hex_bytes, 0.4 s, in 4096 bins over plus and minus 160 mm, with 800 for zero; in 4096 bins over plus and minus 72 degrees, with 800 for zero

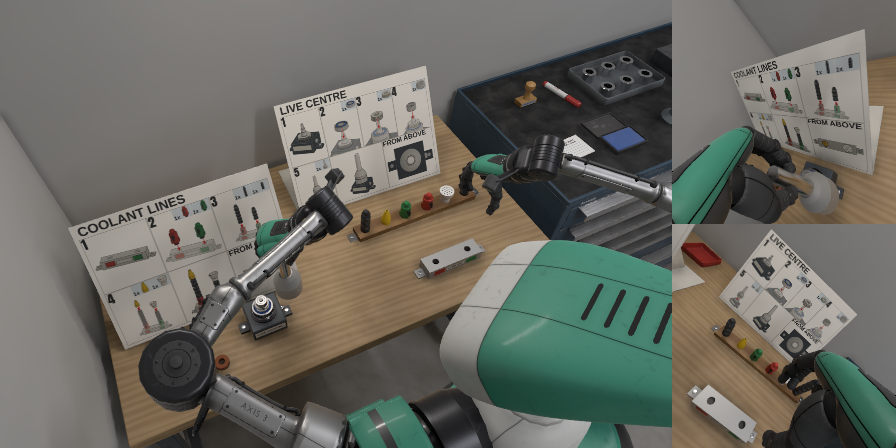R 296 838 743, 1 100 -1, -50 1 86, 58, tips 14 10 124, 24 83 125, 6 83 125, -10 40 66, -21 39 59. L -114 839 590, 0 100 0, 96 0 -27, 12, tips 15 -33 123, 24 -60 125, 9 -61 125, -10 -42 56, -22 -41 51. Base. Camera 1932, -1 78 63, 100 1 0

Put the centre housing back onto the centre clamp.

80080080080080080066080080080080080080080080080080080080080080080075460981680D7FC4FFFE780D81980D800800800800800800800800800800800800800800800
